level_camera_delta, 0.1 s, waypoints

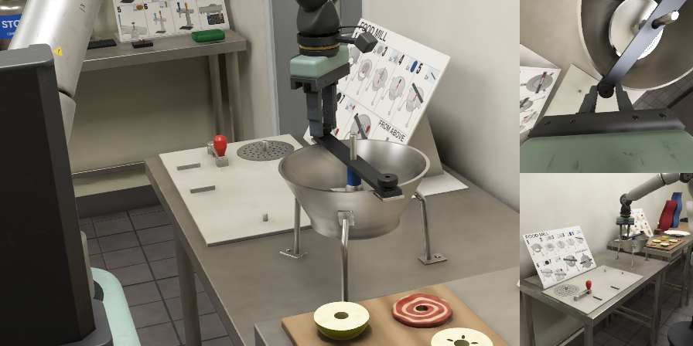R 73 439 1336, 0 100 0, -55 0 -84, 33. Base. Camera 1434, -2 36 93, 100 7 0

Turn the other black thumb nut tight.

R500499500500423500500 B499500500
